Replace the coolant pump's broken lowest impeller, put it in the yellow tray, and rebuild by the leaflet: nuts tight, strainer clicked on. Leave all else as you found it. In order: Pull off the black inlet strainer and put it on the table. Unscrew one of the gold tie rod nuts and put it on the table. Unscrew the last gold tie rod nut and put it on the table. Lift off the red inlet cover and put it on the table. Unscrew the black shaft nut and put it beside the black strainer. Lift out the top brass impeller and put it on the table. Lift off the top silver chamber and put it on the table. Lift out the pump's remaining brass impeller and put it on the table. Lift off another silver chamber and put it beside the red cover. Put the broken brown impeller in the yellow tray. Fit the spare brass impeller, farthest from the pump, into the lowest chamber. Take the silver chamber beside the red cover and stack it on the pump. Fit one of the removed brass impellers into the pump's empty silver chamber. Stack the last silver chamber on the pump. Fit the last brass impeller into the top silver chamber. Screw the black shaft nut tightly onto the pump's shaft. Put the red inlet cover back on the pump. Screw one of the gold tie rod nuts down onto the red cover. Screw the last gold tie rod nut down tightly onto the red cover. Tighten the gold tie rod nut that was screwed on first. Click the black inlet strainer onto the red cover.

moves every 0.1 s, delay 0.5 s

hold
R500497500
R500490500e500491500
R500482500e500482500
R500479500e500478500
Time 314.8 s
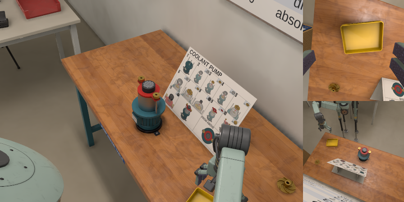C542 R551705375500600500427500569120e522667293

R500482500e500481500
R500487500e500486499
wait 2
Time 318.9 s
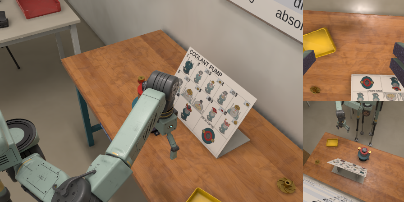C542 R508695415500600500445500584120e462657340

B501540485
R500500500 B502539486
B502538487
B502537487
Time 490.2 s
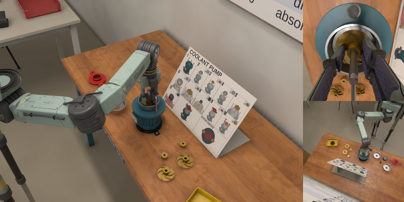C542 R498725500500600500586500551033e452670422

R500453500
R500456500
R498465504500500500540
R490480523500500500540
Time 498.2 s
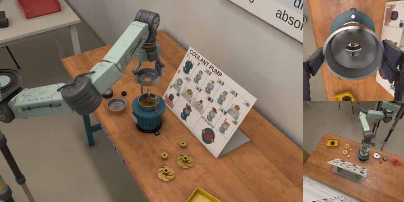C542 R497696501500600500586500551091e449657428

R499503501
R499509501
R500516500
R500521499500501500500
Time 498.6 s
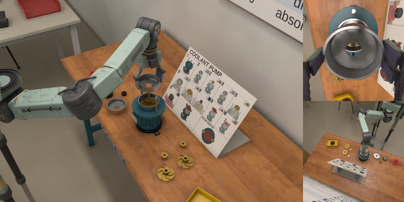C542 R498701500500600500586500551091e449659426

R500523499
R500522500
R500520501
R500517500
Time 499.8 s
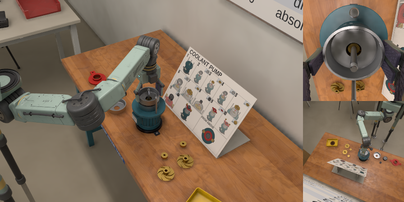C542 R498720500500600500586500550091e451667423

hold
hold
hold
R500498500
R500486500
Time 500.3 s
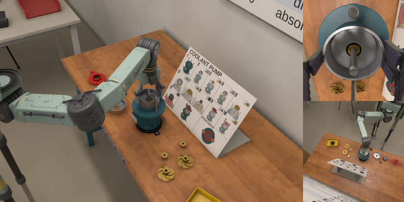C542 R498721500500600500586500550091e451668423

R500472500
R500459500
R500454499
R501461492
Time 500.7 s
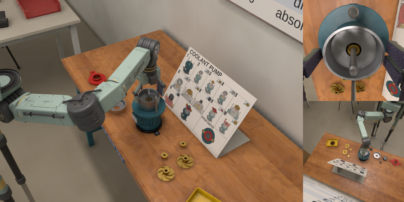C542 R498721500500600500586500550103e451668423

R504471483500500500460
R509486468500500500460
R511499456499500500460
R513508449500501500460
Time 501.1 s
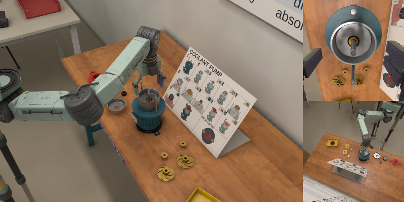C542 R498707500500600500586500550103e450663424

R513514449500501500460
R513519450499500500460
R512521452
R512523454500500500500
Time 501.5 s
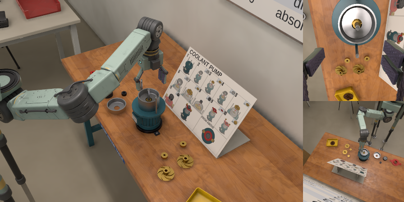C542 R501697490500600500586500551093e447658422

R512527454
R511529456
R510532457
R510534461
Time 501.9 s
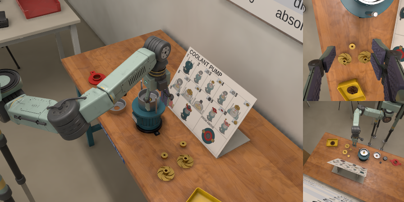C542 R506704468500600500586500550058e442662409

R509536465499501500500
R507537473
R505535481
R503527489
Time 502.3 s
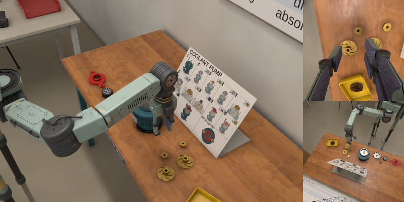C542 R512716447500600500587500550040e437670400

R501519495
R500508499
hold
R500500500
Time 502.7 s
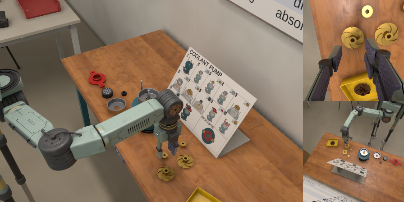C542 R515732433499600500587501549040e434678395

hold
R500502500500500500491
R500512500
R500523500
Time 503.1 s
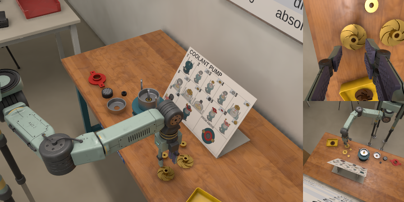C542 R516739431500600500587500549040e434683393

R500528500
R500528500
R500523500
R499518501
R500509500
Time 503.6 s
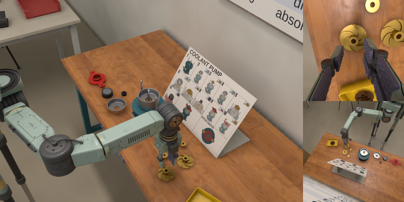C542 R516743431500600499587500549031e434684393

R500503500
hold
R500500500501500500482
hold
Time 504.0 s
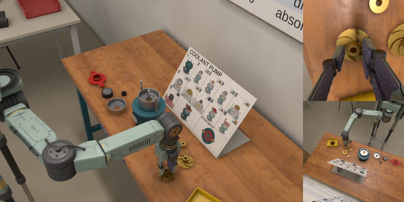C542 R516754431500600500587501549031e434689393

hold
hold
hold
hold
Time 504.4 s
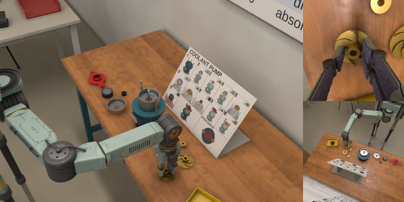C542 R516756431500600500587500549031e434691393

R500500500500500500491
hold
hold
hold
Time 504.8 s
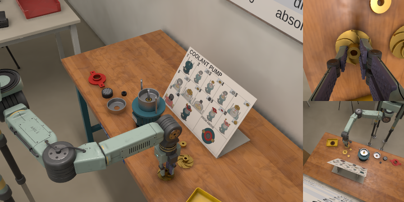C542 R516755431500600500587500549021e434691393

R500486500
R499471502
R497460509
R496453518
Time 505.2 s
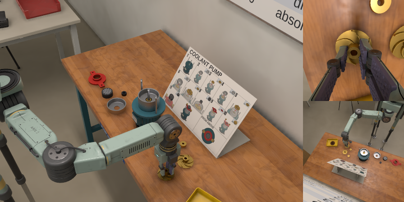C542 R516755431500600500587500549020e434691393

R495453524
R493454527
R492457531
R492460532
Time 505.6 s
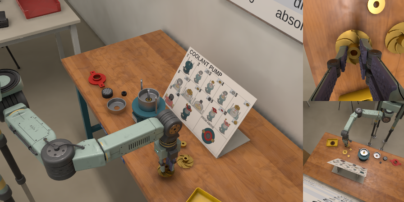C542 R515747432500600500587500549020e434688393

R492462533500499500500
R491463534
R491464537
R491465538
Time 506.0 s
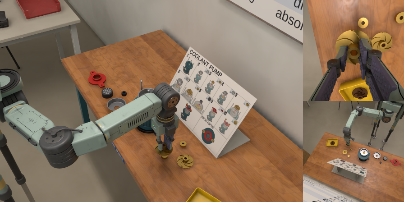C542 R513727443500600500587500549020e435677396

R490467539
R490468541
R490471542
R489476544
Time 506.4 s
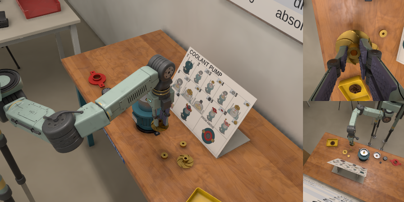C542 R509710458500600500587500550020e438668402

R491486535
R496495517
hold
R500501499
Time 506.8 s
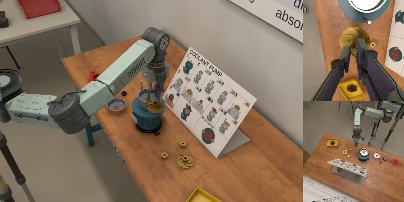C542 R504695476500600500587500550011e442659413

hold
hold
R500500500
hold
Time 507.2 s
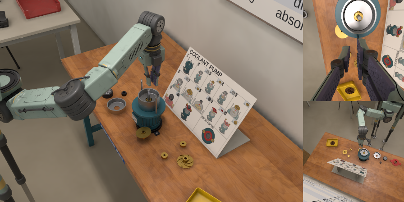C542 R501690488500600500587500550012e445655422

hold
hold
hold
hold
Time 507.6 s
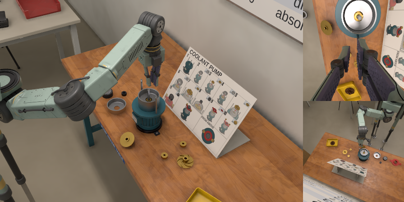C542 R501690488500600500587500550012e445655421

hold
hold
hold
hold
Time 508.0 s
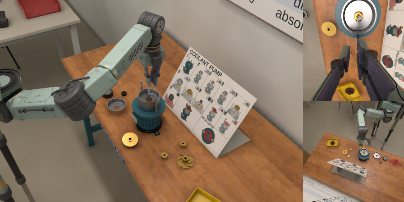C542 R501690488500600500587500550012e445655421

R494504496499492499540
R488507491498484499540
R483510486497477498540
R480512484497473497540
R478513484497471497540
